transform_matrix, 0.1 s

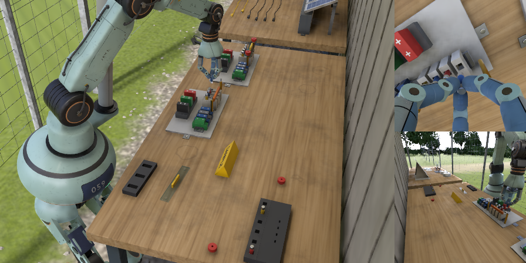R 144 535 117, 4 2 -100, 65 76 4, 5, tips 0 -9 146, 10 6 146, -9 5 146. Base. Camera 929 -682 935, -46 65 -60, 82 57 0
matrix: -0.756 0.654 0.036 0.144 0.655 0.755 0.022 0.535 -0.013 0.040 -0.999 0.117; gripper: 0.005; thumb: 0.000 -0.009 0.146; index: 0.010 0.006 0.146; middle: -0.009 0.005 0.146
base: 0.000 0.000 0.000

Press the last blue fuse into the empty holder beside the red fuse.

matrix: -0.756 0.654 0.036 0.144 0.655 0.755 0.023 0.535 -0.012 0.041 -0.999 0.118; gripper: 0.000; thumb: 0.000 0.001 0.141; index: -0.006 -0.003 0.136; middle: 0.006 -0.001 0.137
